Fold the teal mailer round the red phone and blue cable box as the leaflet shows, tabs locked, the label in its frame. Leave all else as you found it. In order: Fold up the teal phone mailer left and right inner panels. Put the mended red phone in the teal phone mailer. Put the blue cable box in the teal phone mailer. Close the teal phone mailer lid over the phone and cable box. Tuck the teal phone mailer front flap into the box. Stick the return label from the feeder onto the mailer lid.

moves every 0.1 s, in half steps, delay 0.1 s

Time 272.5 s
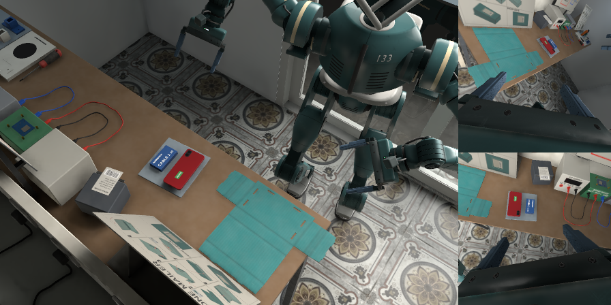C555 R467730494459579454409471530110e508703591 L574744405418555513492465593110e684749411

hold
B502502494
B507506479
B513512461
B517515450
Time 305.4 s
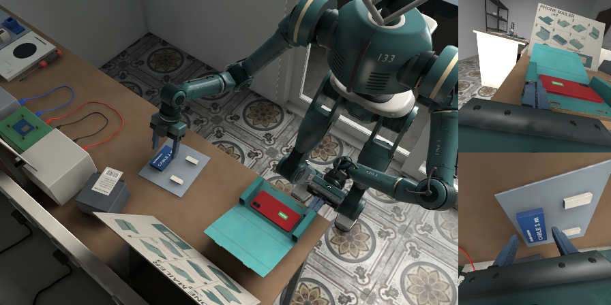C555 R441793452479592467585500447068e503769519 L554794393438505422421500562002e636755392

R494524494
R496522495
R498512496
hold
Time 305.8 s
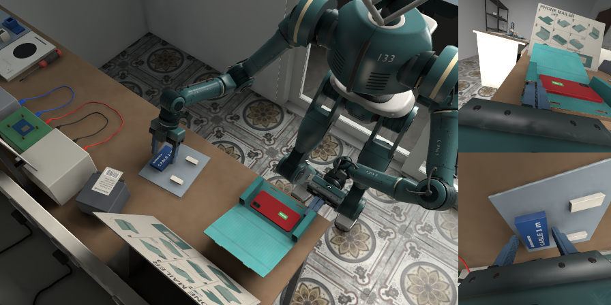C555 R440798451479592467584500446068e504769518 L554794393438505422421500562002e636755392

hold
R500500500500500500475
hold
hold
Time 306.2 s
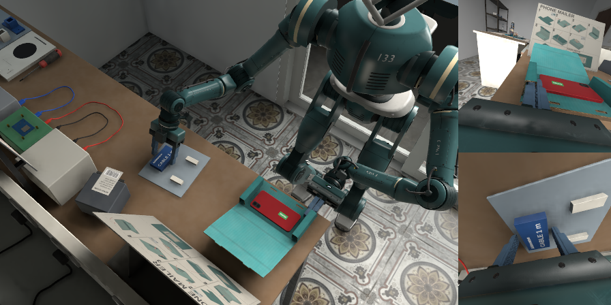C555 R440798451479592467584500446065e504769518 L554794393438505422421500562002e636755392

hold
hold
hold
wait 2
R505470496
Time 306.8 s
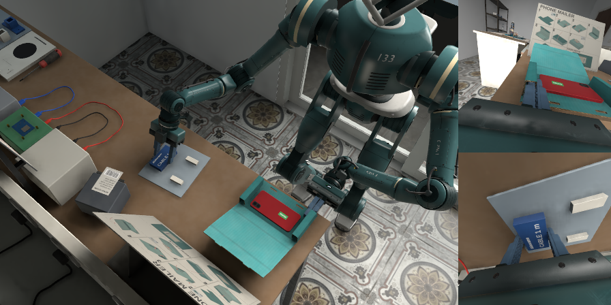C555 R440798451479592467584500446049e504769518 L554794393438505422421500562002e636755392

R513442494500496500500
R529440486500488500500
R547456476500480500500
R569474462500470500500
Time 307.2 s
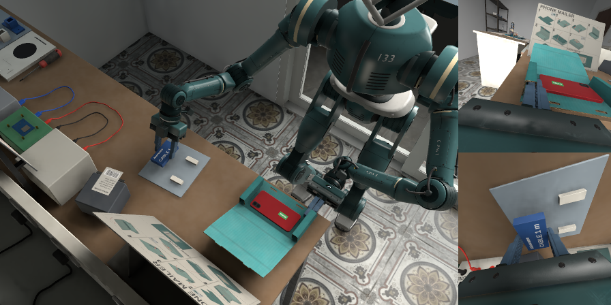C555 R443789449480592466586500450049e503768517 L554794393438505422421500562002e636755392

R586486449500460500500
R599494446500456500500
R603498443500454500500
R603500443501452498500
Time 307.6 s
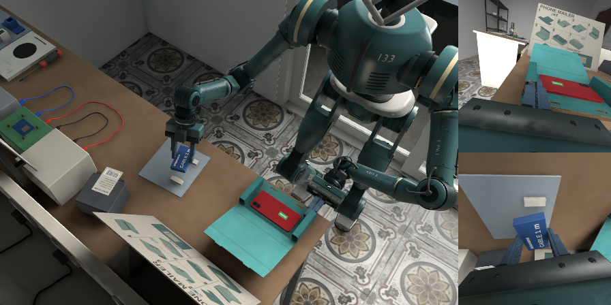C555 R461784439490592462597501476049e505769514 L554794393438505422421500562002e636755392

R604498442501450498500
R605498443500452500500e521506461
R604498444500452500500e523504458
R604498444500452500500
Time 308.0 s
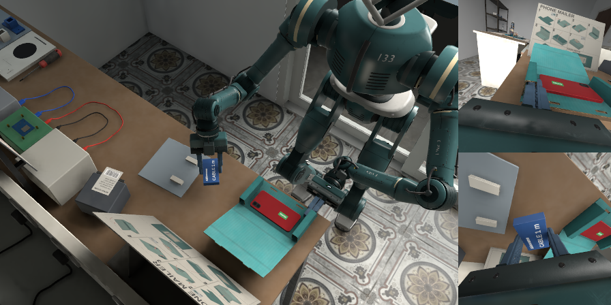C555 R484784427504592461599501513049e509771507 L554794393438505422421500562002e636755392

R603498446500452500500
R602498448501452498500
R603498446501452498500
R602498448498454499500
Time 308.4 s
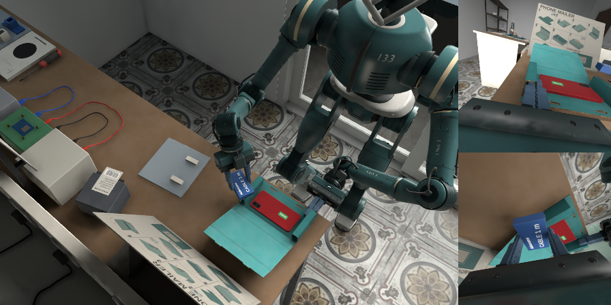C555 R511783413521592467585500553049e515769494 L554794393438505422421500562002e636755392

R595500451498456499500
R575514459500466500500
R555530472500476500500
R528544487498488499500
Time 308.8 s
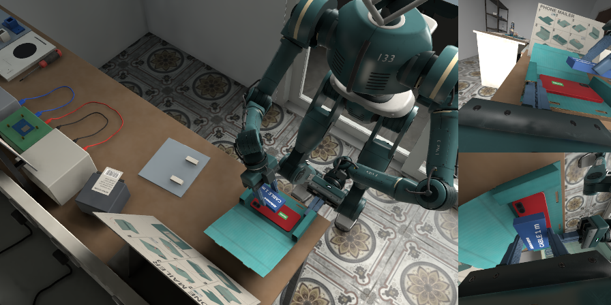C555 R528784404529592474567500574049e519766486 L554794393438505422422500562002e636755392

R508550496
R499544497500500500500
R498532499
R500518500
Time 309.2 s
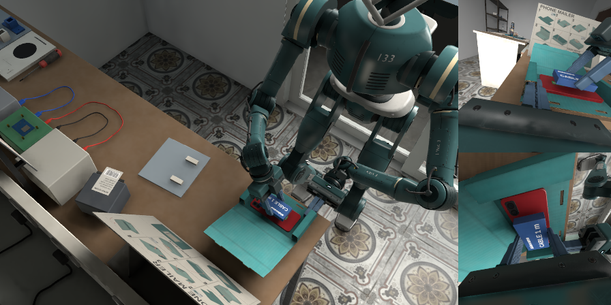C555 R532794402531592475563500578049e521769487 L554794393438505422421500562002e636755392

hold
hold
R500504500500500500514
hold
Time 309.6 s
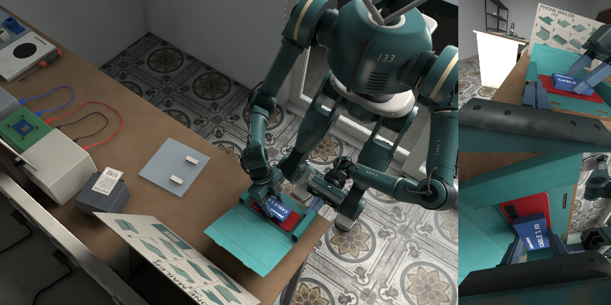C555 R532796402531592475563500578049e522769487 L554794393438505422421500562002e636755392

hold
hold
R495482504
R488452511500502500500
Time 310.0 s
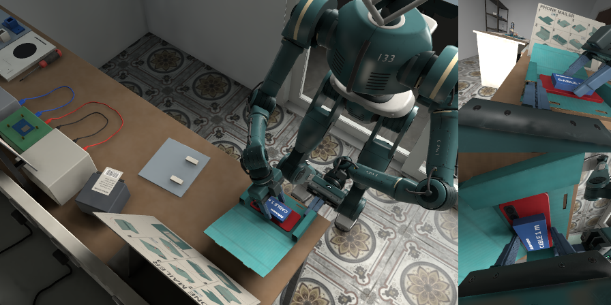C555 R532796403531592475563500578063e522769487 L554794393438505422421500562002e636755392

R474440514497506498462e488494504
R457448517492512494500
R439468519488520489500
R421486522484526487500
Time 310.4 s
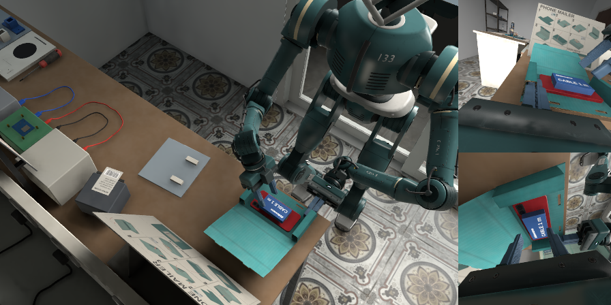C555 R525785406532590469568502573044e519768489 L554794393438505422422500562002e636755392

R408496523481530485500
R402498521479532484500
R407502513481530485500
R413508500483526486500
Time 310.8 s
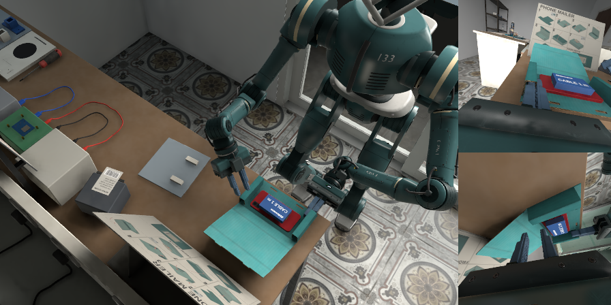C555 R504784411532580449583502555025e514772500 L554794393438505422422500562002e636755392

R424516481483520489500
R436524460484512492500
R444528443484506492500
R448532434486502493500
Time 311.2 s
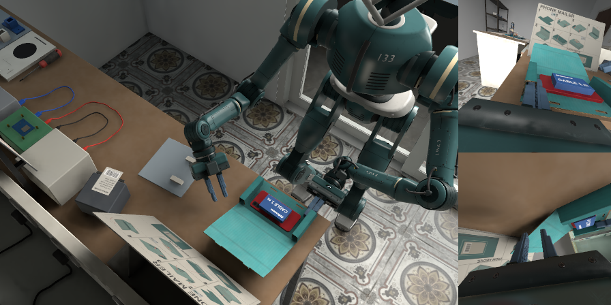C555 R488788405532570436590500544025e513771500 L554794393438505422421500562002e636755392

R452532435486500496500
R462528441488500497500
R471524447492502497500
R493520450496502499500
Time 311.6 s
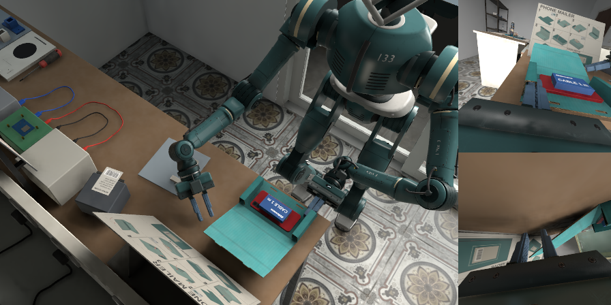C555 R479795392535561429590499544025e509760488 L554794393438505422421500562002e636755392

R513516451497500501500
R525512459
R530504465
R522502481
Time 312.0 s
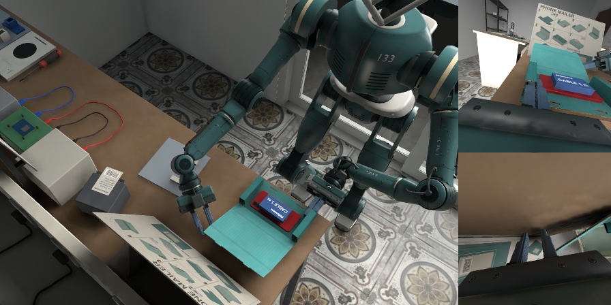C555 R482798382536560428590500544025e510748478 L554794393438505422421500562002e636755392

hold
hold
R509480511500494500510
R519458522500488500526
